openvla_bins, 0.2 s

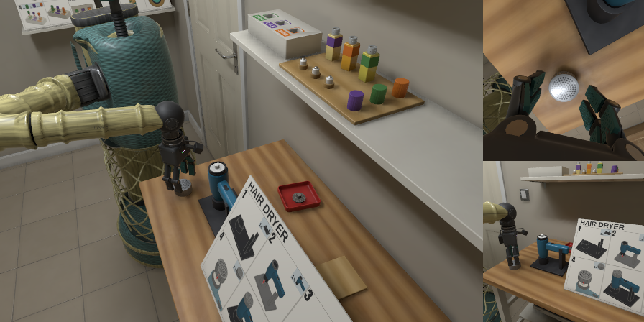R -192 56 1090, 4 77 64, -39 60 -70, 74. Camera 1643, -4 -77 -64

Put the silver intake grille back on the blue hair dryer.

129 139 137 128 128 128 169
